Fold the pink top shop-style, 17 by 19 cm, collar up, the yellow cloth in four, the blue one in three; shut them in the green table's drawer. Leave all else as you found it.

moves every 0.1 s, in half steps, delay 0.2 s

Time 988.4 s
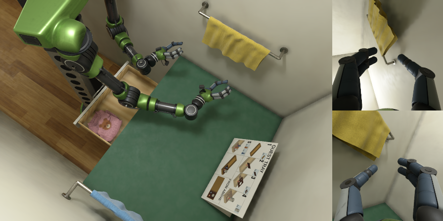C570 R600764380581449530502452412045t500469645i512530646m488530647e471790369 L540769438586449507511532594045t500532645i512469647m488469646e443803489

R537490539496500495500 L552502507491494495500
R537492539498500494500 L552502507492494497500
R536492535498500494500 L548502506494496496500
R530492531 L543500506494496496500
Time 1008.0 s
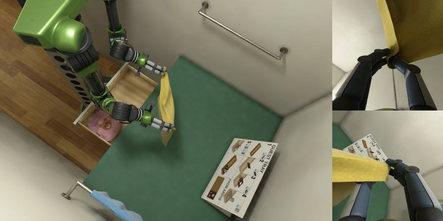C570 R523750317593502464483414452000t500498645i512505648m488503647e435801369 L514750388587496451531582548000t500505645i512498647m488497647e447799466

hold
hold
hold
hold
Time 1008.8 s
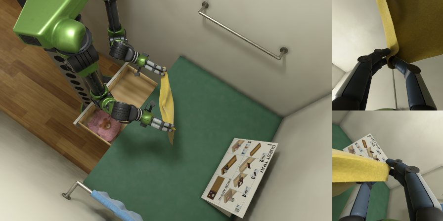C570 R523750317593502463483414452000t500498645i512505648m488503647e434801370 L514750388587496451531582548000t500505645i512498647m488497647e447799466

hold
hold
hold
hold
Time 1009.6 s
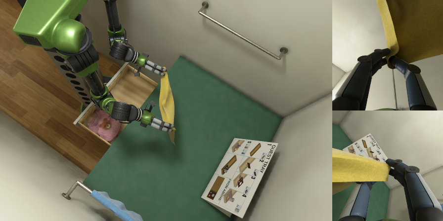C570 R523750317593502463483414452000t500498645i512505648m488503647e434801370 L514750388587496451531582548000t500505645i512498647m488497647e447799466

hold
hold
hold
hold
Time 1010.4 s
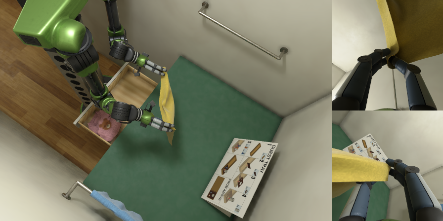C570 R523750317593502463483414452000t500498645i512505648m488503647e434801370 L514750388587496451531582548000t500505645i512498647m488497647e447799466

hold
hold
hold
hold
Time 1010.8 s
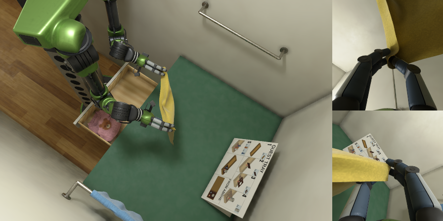C570 R523750317593502463483414452000t500498645i512505648m488503647e434801370 L514750388587496451531582548000t500505645i512498647m488497647e447799466

hold
hold
hold
hold
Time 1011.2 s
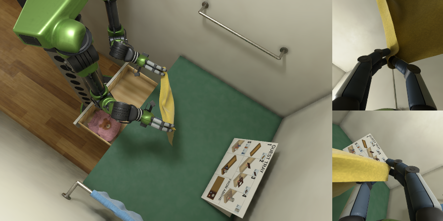C570 R523750317593502463483414452000t500498645i512505648m488503647e434801370 L514750388587496451531582548000t500505645i512498647m488497647e447799466

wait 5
R499500503 L498502501
R499502503499500503500 L499504503501500502500
R499508503 L499508503
R502512504500500504500 L502512504500500504500
R503518503499500507500 L503518503498500505500
R506522504499500507500 L506524504499500507500
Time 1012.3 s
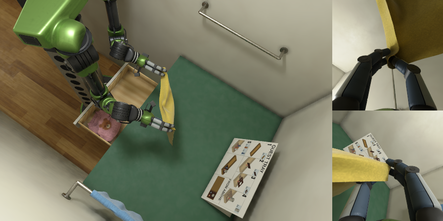C570 R523751317593503463484414452000t500498645i512505648m488503647e434801370 L514751388587496451531582548000t500505645i512498647m488497647e447799466

R509528505499500509500 L509528505499500509500
R512532504497500510500 L510532504498500512500
R515534505498500512500 L515534505498502512500
R519536505498500512500 L519538505498502512500
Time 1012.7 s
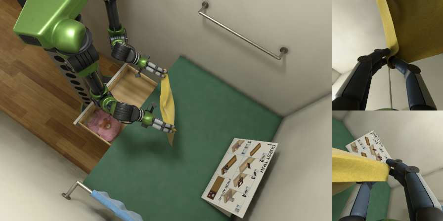C570 R524755317593507463488413452000t500498645i512505648m488504647e434802371 L515755388587500451527584547000t500505645i512498647m488497647e447800467

R525536507499500513500 L525536507498500512500
R527534508499500513500 L526536507499500513500
R532532509498500512500 L532532509499500513500
R535528507498500512500 L535530507498500512500
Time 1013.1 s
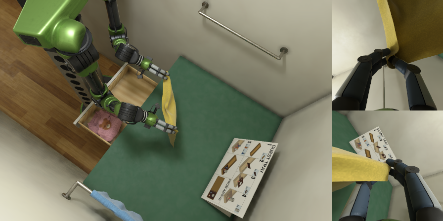C570 R528761317592513463494412453000t500498645i512505648m488504647e434802371 L519761388587505450522586546000t500505645i512498647m488498647e448800470

R540526508498500512500 L541526509498500512500
R542524509498500512500 L542526509498500512500
R542526509498500512500 L542526509498500512500
R542526509497500510500 L542528509498500512500
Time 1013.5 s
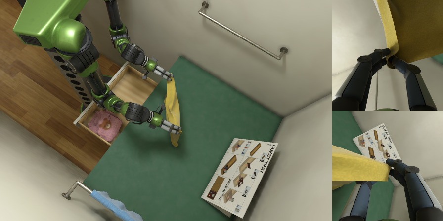C570 R534767318591519463500411454000t500498645i512505648m488504647e437801371 L525767389586511450515588546000t500505645i512498647m488498647e450800470

R541528509498500512500 L540528508498500512500
R539528510498500512500 L540528508498500512500
R538528508498500512500 L538530508498500512500
R538528508498500512500 L538530508497500510500
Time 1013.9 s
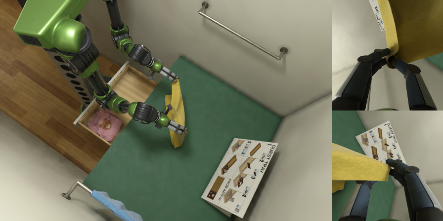C570 R541771319590524463505411455000t500498645i512505648m488504647e440801369 L532771390585515450510589545000t500505645i512498647m488498647e452800470

R537530506498500512500 L538530508497500510500
R538530508498500512500 L538530508498500512500
R538530508498500512500 L535530507498500512500
R535530507498500512500 L535532507498500512500
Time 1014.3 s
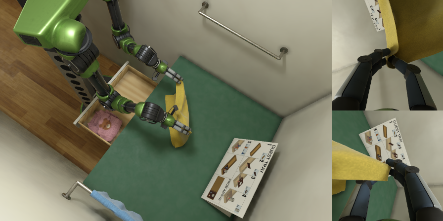C570 R548777320588530463511411455000t500498645i512505648m488504647e444800368 L539777391584521450504590544000t500505645i512498647m488498647e454800471

R535530507498500512500 L535532507498500512500
R535530507498500512500 L536532509498500512500
R536532509498500512500 L536532509498500512500
R536532509498500512500 L535534507498500512500
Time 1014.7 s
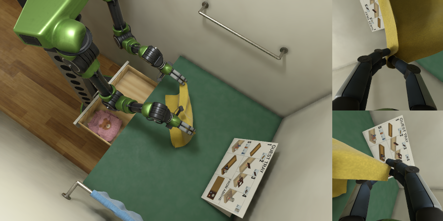C570 R553782321586535463517412456000t500498645i512505648m488504647e448799368 L545782391583525450499590543000t500505645i512498647m488498647e456799470

R535532507498500512500 L535532507498500512500
R535534507498500512500 L535532507498500512500
R535534507498500512500 L535532507498500512500
R533534508498500512500 L535534507498500512500
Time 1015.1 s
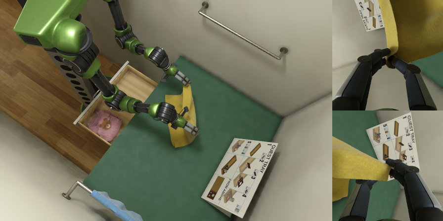C570 R561788322583541462523413457000t500498645i512505648m488504647e453797367 L552789392581531450492590543000t500505645i512498647m488498647e459799470

R533534508498500512500 L533536508499500513500
R533532506498500512500 L533534508498500512500
R531530507498500512500 L531532507498500512500
R528528506497500510500 L528530506497500510500
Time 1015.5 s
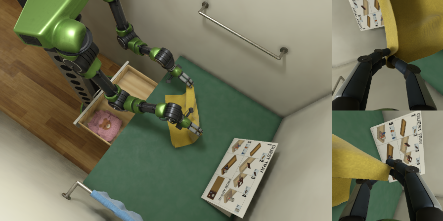C570 R567795322580546462529414458000t500498644i512505648m488504647e457796367 L558795393578536449486590542000t500505645i512498647m488498647e462798469

R524526505497500510500 L524526505499500509500
R519522505499500507500 L519522505499500507500
R516518507499500507500 L516518507499500507500
R512512504 L512514504
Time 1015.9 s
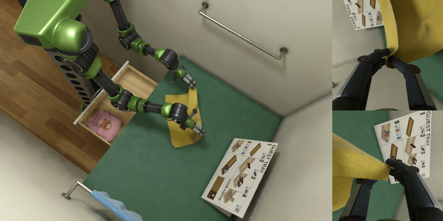C570 R571800323577550461534416458000t500498644i512505648m488504647e461794366 L563800394576540449481589541000t500505645i512498647m488498647e465797469

R508510503 L508510503500500504500
R505506502 L505506502
L502502504
hold
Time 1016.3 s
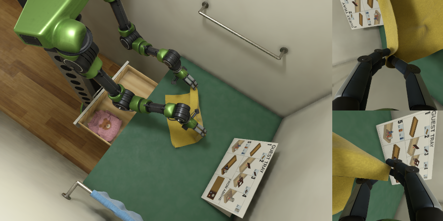C570 R574802323576552461536416459000t500498644i512505648m488504647e463793366 L565802394575542449478589541000t500505645i512498647m488498647e467797468

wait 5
R496498502501500502500 L496500502
R492500501499500503500 L492502501499500503500
R486504502500500504500 L487506499500500504500
R480510499499500507500 L480510499499500507500
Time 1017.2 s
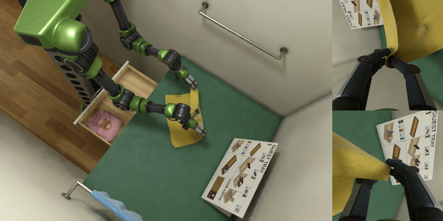C570 R574803323576552461536416459000t500498644i512505648m488504647e464793366 L565803394575542449478589541000t500505645i512498647m488498647e467797468

R473516498497500510500 L473516498497500510500
R466520497498500512500 L467520498498500512500
R462522498499500513500 L464522497499500513500
R462522498497500514500 L462524498497500514500
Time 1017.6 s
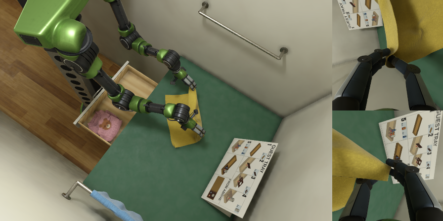C570 R571805323574555461539418459000t500499644i512505648m488504647e463794366 L563805394573545449475588540000t500505645i512498647m488498647e466797469

R464524497497500514500 L462524496497500514500
R464526497498500516500 L462526496497502514500
R464526497498500516500 L462528496498502516500
R462526498498500516500 L464528497498500516500
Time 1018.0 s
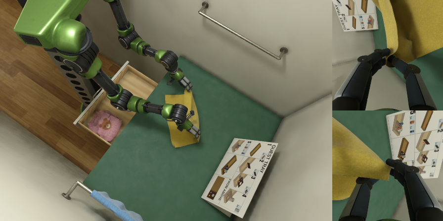C570 R565809322570560461545420460000t500499644i512505648m488504647e460795367 L557809393570549448468586539000t500504645i512498648m488498647e464798470

R464526497498500516500 L466528497498500516500
R464528497498500516500 L467528498498500516500
R466528497498500516500 L467528498498500516500
R467528498498502516500 L467528498498500516500
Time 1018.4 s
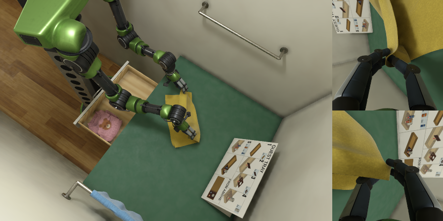C570 R560813322565565460552424461000t500499644i512505648m488504648e458795367 L551813392566554447462584539000t500504645i512498648m488498647e462798471

R471524499497502514500t500522486 L469526498497500514500
R476522499498500512500 L474522500498500512500
R482514499 L482516499499500509500
R488508498500500504500 L489510500
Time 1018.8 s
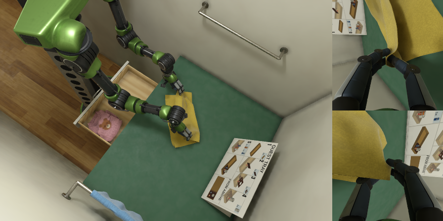C570 R554819321558570459559429461000t500500644i512505648m488505648e457796368 L545819392560560447453580538000t500504645i512498648m488498647e461799472

R494504500 L494504500
hold
hold
hold
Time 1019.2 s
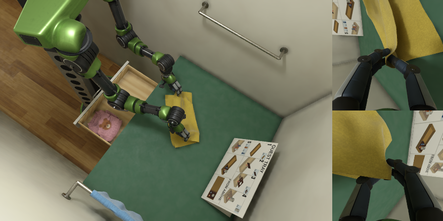C570 R552821321556572459561431462000t500500643i512505648m488505648e456796368 L543821391558562447450578537000t500504645i512498648m488498647e461799472

hold
hold
hold
hold
hold
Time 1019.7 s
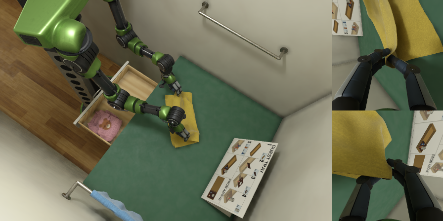C570 R552821321555572459562431462000t500500643i512505648m488504648e456796368 L543821391558562447450578537000t500504645i512498648m488498647e461799472

hold
hold
hold
hold
Rt500521487
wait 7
R496500502 L496500502498500501500
R492502501498500501500 L494504500
R487508501499500503500 L487508501499500503500
R483514500500500504500 L483514500500500504500
R478520500499500507500 L478520500499500507500
